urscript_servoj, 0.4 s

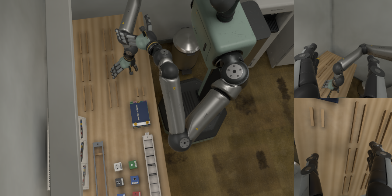R joints 57 38 -82 104 -69 -38 141, 493 -134 126, 24 8 -97, 97 5 25, 126, tips 0 -76 145, 23 74 147, 0 74 147, -23 74 146. L joints 74 36 -50 138 -50 -18 -160, 423 -107 622, 31 -92 -24, -94 -33 4, 126, tips 0 76 145, 23 -74 147, 0 -74 147, -23 -74 147. Torso joints 905. Base. Camera 551 625 1758, -8 -32 -94, -97 26 -1
servoj([0.9884, 0.6714, -1.4279, 1.8211, -1.2072, -0.6605, 2.4584]) # right
rq_move(0) # right
set_thumb([0.000, -0.076, 0.145]) # right
set_index([0.023, 0.074, 0.147]) # right
set_middle([0.000, 0.074, 0.147]) # right
set_ring([-0.023, 0.074, 0.146]) # right
servoj([1.2842, 0.6327, -0.8639, 2.4031, -0.8731, -0.3099, -2.7864]) # left
rq_move(0) # left
set_thumb([0.000, 0.076, 0.145]) # left
set_index([0.023, -0.074, 0.147]) # left
set_middle([0.000, -0.074, 0.147]) # left
set_ring([-0.023, -0.074, 0.147]) # left
set_torso([0.905])
set_base([0.000, 0.000, 0.0000])

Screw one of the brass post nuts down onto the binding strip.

servoj([1.0410, 0.6201, -1.5118, 1.7932, -1.1269, -0.5940, 2.0875]) # right
set_ring([-0.023, 0.074, 0.147]) # right
servoj([1.2820, 0.6333, -0.8644, 2.4038, -0.8718, -0.3107, -2.7886]) # left
set_base([0.000, 0.000, -0.0007])
